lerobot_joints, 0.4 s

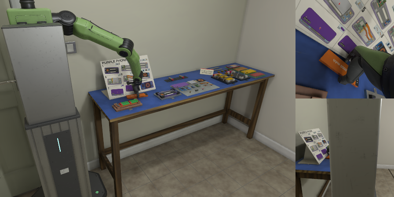R joints -47 59 63 11 60, 167 -630 18, -4 -17 -98, 99 -16 -2, 35, tips 15 13 124, 15 82 126, 7 44 74, -10 40 66. Torso joints 860. Base. Camera -1207 24 722, 79 -43 -44, -48 -88 1
{"j1.pos": -46.7, "j2.pos": 59.3, "j3.pos": 63.0, "j4.pos": 11.2, "j5.pos": 60.2, "grip.pos": 37, "thumb_x.pos": 14.6, "thumb_y.pos": 12.7, "thumb_z.pos": 124.3, "index_x.pos": 14.8, "index_y.pos": 82.4, "index_z.pos": 125.6, "middle_x.pos": 6.6, "middle_y.pos": 43.6, "middle_z.pos": 73.8, "ring_x.pos": -10.2, "ring_y.pos": 39.9, "ring_z.pos": 66.0, "t1.pos": 860.3, "forward.pos": 0.0, "left.pos": 0.0, "turn_left.pos": 0.0}

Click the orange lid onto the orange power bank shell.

{"j1.pos": -45.9, "j2.pos": 58.6, "j3.pos": 62.4, "j4.pos": 11.2, "j5.pos": 59.1, "grip.pos": 28, "thumb_x.pos": 14.5, "thumb_y.pos": 18.1, "thumb_z.pos": 124.3, "index_x.pos": 14.8, "index_y.pos": 73.9, "index_z.pos": 125.6, "middle_x.pos": 6.6, "middle_y.pos": 43.6, "middle_z.pos": 73.5, "ring_x.pos": -10.3, "ring_y.pos": 40.0, "ring_z.pos": 65.8, "t1.pos": 860.3, "forward.pos": 0.0, "left.pos": 0.0, "turn_left.pos": 0.0}
